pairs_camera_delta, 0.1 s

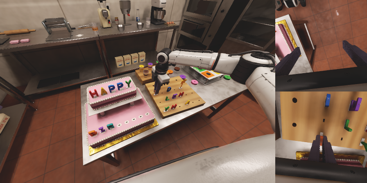R 129 0 647, 0 67 74, 32 71 -63, 8. L -481 62 258, 0 67 74, -97 19 -18, 128. Base. Head -15 48. Camera 553, 0 -67 -74

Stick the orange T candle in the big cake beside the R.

R: position x=+0 y=-10 z=-11 grip=-1 | base forward=+0 left=+0 turn_left=+0.0 | head pan=-0.1 tilt=+0.0
